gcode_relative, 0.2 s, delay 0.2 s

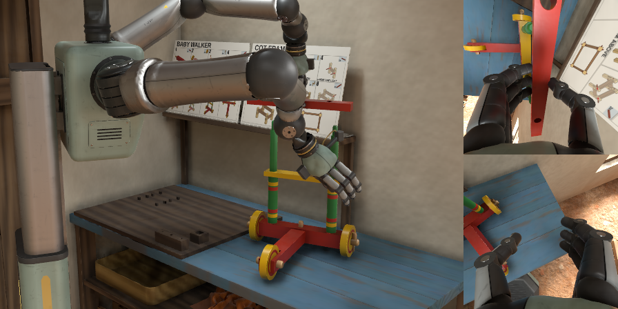R 606 -267 302, 64 -2 -77, 6 -100 7, 65, tips 0 -42 145, 23 41 147, 0 41 147, -23 41 147. L 677 107 484, 17 17 -97, 73 64 24, 23, tips 0 20 144, 23 -21 147, 0 -21 146, -23 -21 146. Base. Camera -179 -1492 731, 36 91 -23, 93 -37 0

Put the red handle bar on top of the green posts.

T1 G91 G1 X-0.1 Y0.6 Z0.2 A0.0 B0.0 C0.0 S66.2
T2 G91 G1 X0.0 Y-0.8 Z-10.7 A0.0 B0.0 C0.0 S8.8
